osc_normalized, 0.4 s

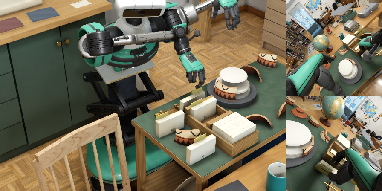R 506 56 127, 0 0 -100, 99 11 0, 30, tips 15 24 124, 24 69 125, 6 69 125, -10 40 65, -22 39 58. L 427 252 323, 0 0 -100, -100 8 0, 96, tips 15 12 123, 21 -106 124, 4 -106 125, -13 -107 122, -28 -104 102. Base. Camera 1819 -1005 1235, -70 43 -57, 53 85 -2

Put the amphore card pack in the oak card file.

[0.008, -0.004, -0.087, 0.004, 0.005, 0.007, 0.49, 0.000, 0.028, 0.000, -0.001, -0.022, -0.002, 0.000, -0.024, 0.003, 0.000, 0.000, 0.000, 0.000, 0.000, 0.000, 0.000, 0.000, 0.000, 0.000, 0.000, 0.000, -1.00, 0.000, 0.000, 0.000, 0.000, 0.000, 0.000, 0.000, 0.000, 0.000, 0.000, 0.000, 0.000, 0.000, 0.000, 0.000, 0.000, 0.000, 0.000]
